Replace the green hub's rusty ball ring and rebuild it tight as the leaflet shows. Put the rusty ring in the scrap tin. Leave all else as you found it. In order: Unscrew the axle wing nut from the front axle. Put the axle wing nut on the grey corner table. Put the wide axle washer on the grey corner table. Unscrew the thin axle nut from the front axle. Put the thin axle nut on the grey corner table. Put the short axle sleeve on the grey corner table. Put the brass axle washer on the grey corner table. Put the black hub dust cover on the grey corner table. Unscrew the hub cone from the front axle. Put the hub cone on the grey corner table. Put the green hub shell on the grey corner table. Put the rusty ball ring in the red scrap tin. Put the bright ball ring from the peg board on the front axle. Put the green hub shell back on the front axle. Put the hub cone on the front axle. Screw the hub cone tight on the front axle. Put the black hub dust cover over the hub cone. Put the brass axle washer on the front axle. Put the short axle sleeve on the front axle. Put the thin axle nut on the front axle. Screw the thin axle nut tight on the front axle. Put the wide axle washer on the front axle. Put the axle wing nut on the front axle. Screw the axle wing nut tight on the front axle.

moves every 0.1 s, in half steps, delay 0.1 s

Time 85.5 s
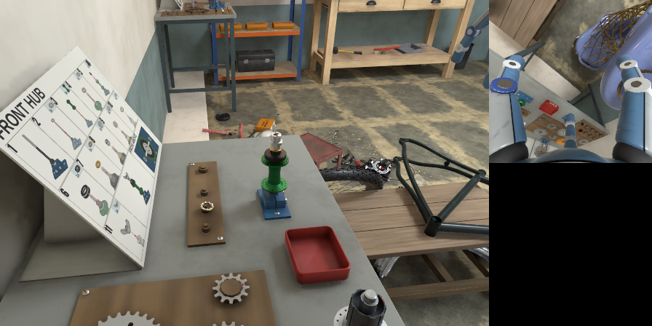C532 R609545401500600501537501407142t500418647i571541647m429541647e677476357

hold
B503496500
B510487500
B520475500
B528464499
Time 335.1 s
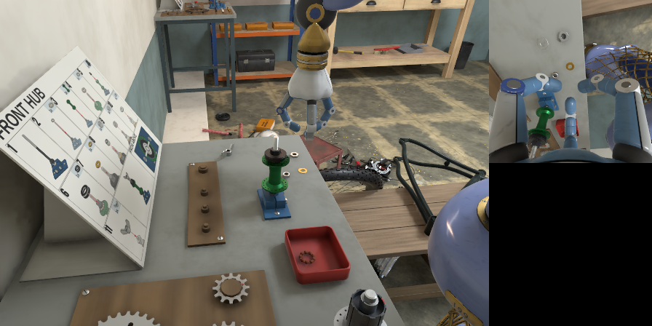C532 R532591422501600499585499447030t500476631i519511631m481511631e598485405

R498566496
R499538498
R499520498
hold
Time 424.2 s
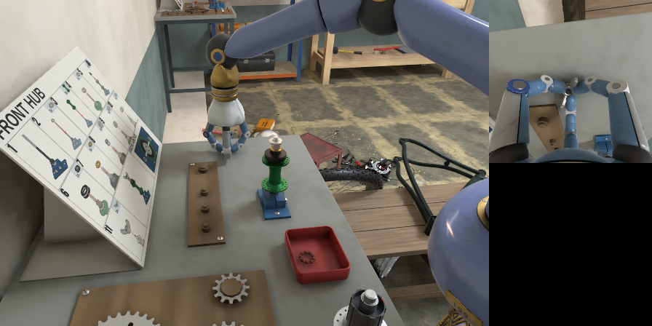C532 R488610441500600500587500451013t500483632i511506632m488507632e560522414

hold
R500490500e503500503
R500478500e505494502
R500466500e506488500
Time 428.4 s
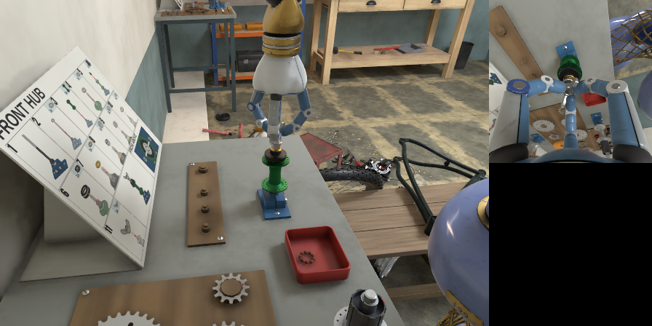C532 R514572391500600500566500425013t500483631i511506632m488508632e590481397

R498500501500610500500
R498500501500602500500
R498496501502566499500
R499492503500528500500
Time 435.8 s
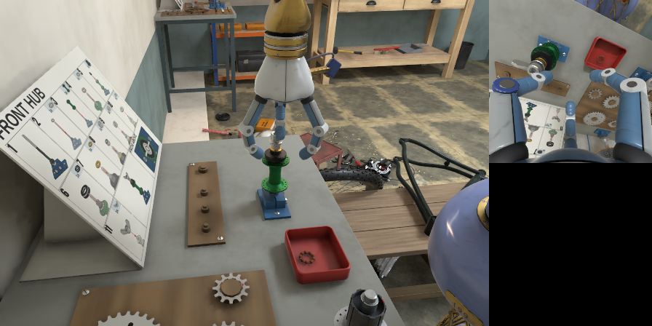C532 R513569376500600500496500400064t500461643i535521643m464520643e587474382

R469500524
R479500533t500499500
R494502539t500498500
R510502539501498502500t500497500
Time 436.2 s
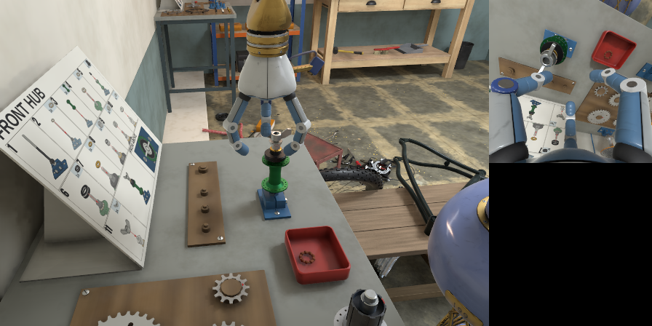C532 R507569380500600500496500400064t500462642i535521643m464520643e583477386

R523500534
R532500521t500497501e529490501
R540500507t500497501
R540500492
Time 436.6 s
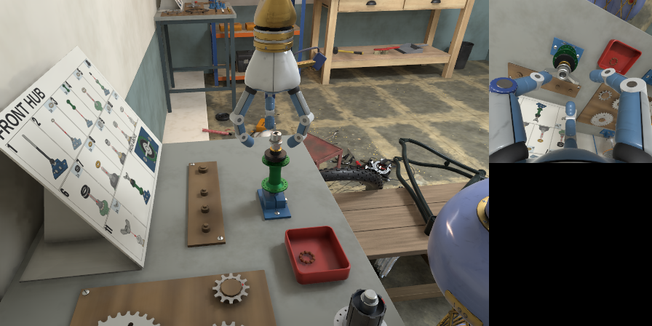C532 R511569387499600500497500400065t500460642i535521643m464520643e587476387

R535500479499500498500
R521498467
R508498462t500501500
R494500459t500503499
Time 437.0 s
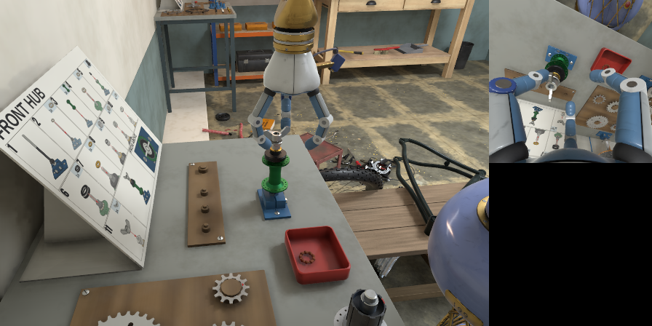C532 R518569384500600500497500400068t500456643i535521643m464520643e592473382

R481500465t500504499
R469500476t500505499
R461500490500498500500t500506499
R461500505
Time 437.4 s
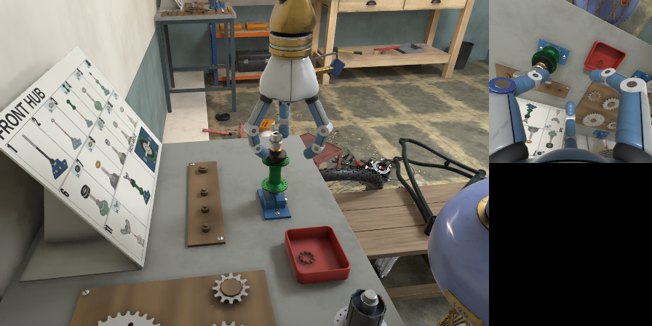C532 R515569377500600500497500400068t500457643i535521643m464520643e589473382

R465500519
R475500530t500501500
R488502539
R503502540t500498501
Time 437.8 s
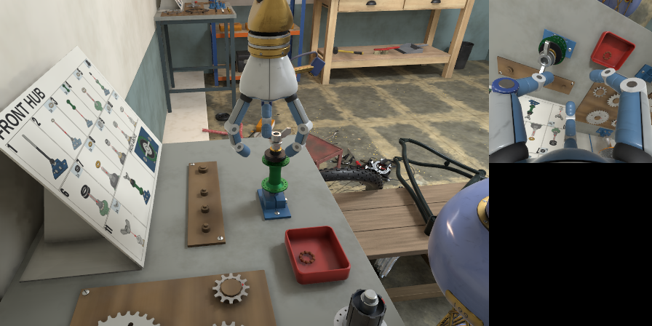C532 R508569379501600500497500400063t500464642i535521643m464520643e583477386

R519502535t500496501
R530500526t500495501
R538500515t500495501
R540500499e533484486
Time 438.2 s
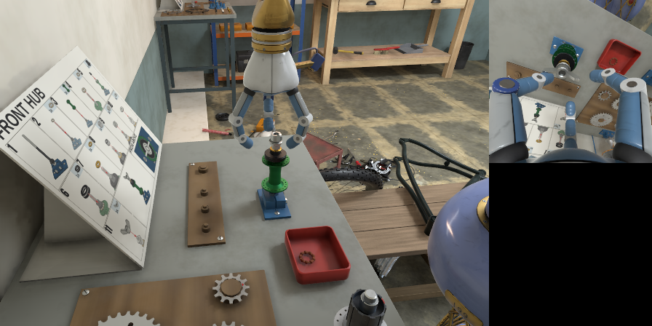C532 R511570386500600500498500400064t500462642i535521643m464520643e586477387

R536500483500498500500t500497500
R526498470
R513498462
R499500460t500502500
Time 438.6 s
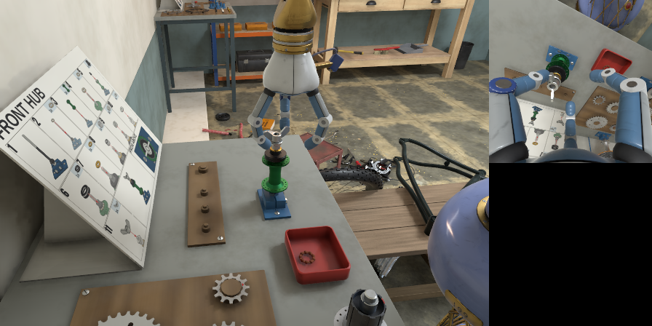C532 R518570384500600500499500400068t500457643i535521643m464520643e592473383

R485500463t500504500
R473500472
R463500485t500506499
R459500500t500505499
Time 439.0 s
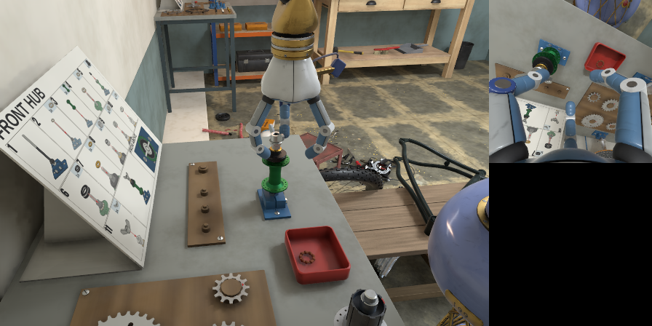C532 R516570377500600500498500400068t500456643i535521643m464520643e589473381

R461500516t500504499
R472500527
R485500537
R495500536t500498501
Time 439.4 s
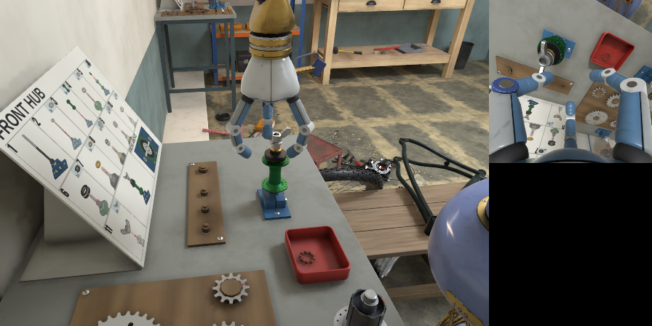C532 R508570379500600500498500400063t500463642i535521643m464520643e583477386

R503502529t500496501
R508502519
R510500513t500495501
R512500513
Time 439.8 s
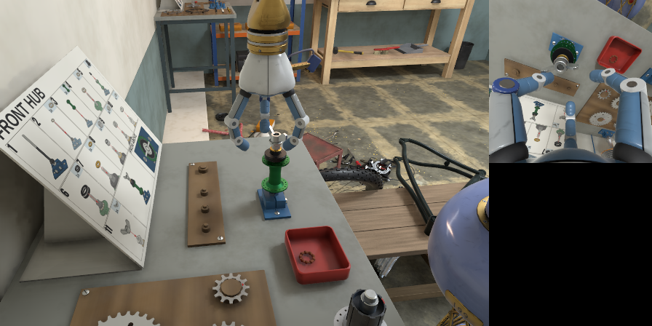C532 R508570385500600500499500400063t500463642i535521643m464520643e584478387

R513500512t500495501
R517500510500500500500
R518500508
R522500506t500493501
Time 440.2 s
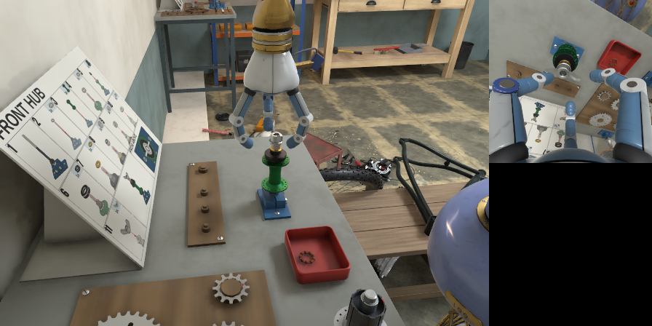C532 R510570386500600500499500400063t500463642i535521643m464520643e586477387

R524500505t500492501
R521500504
R519500503t500492501
Rt500492501
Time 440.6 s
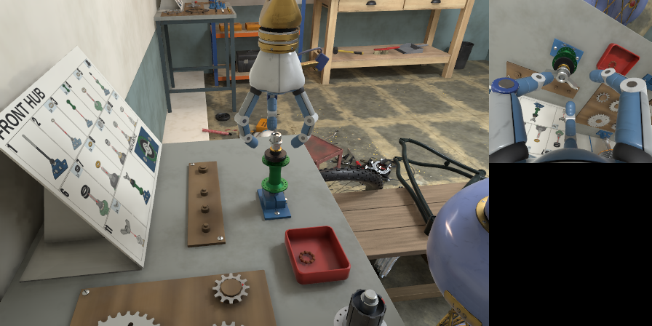C532 R512570387499600500501500400064t500462642i535521643m464520643e588476386

Rt500491501
R518500506
R508500503
R491500499
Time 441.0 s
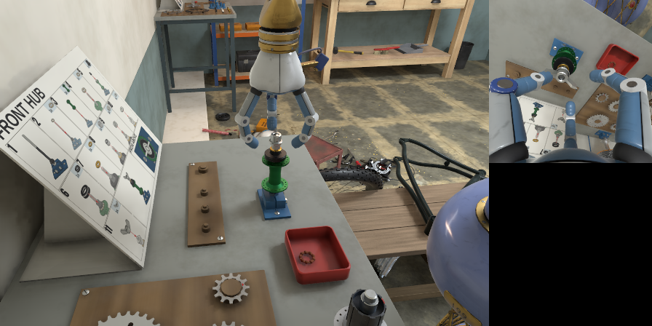C532 R512570386499600500502500400064t500461642i535521643m464520643e588476386

R482490499
R486470497e496502502
R494448502t500502501
R497428514t500505500
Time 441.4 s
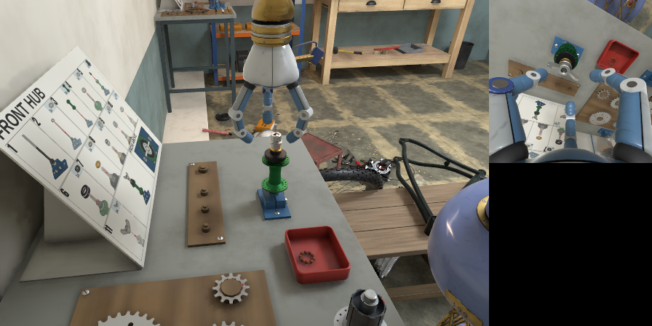C532 R509566386500600500499500400070t500453643i535521643m464520643e586477387

R493426540t500499503i505503503m495503503
R488436572t500492503i510506503m490506503
R486456599t500486503i514508503m486508503
R485474610t500489501i510506501m490506501
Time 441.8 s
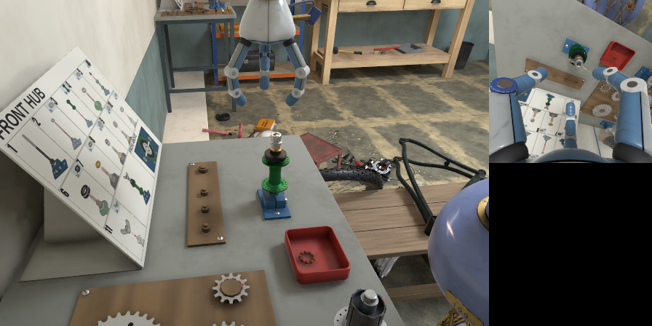C532 R508552397500600500499500400082t500451646i542524646m458524646e588476387

R486488603
R490492586
R494494559
R496498528
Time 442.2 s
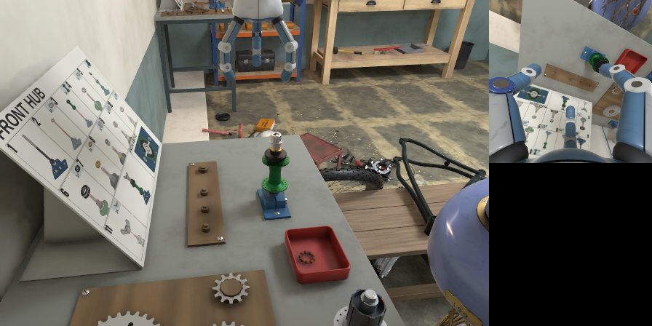C532 R505548416500600499499499400099t500442647i550529647m450529647e584482395

hold
hold
R500500500
hold
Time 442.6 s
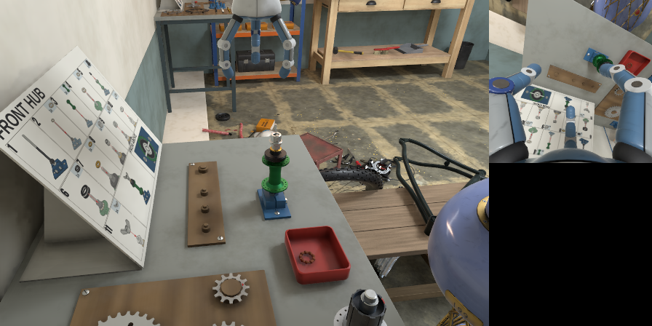C532 R505548418500600500499500400099t500442647i550529647m450529647e583483397

hold
hold
hold
hold
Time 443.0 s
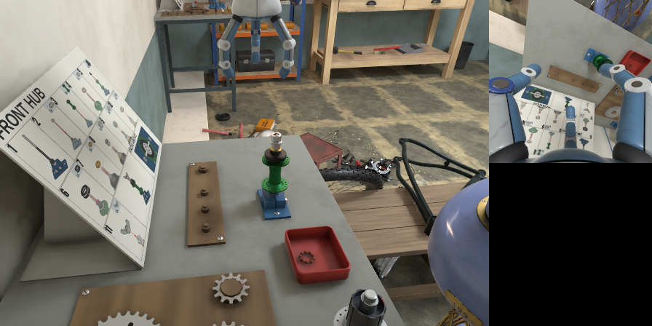C532 R505548418500600500499500400099t500442647i550529647m450529647e583483397

hold
hold
hold
hold
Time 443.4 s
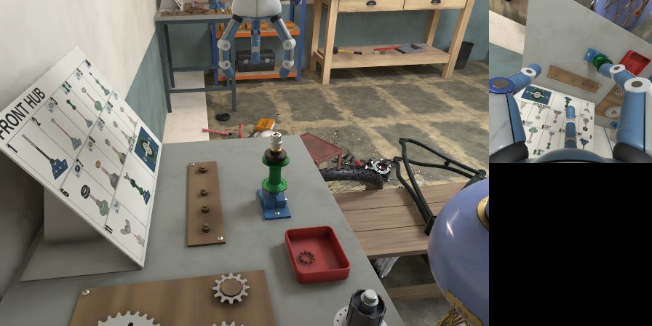C532 R505548418500600500499500400099t500442647i550529647m450529647e583483397

done
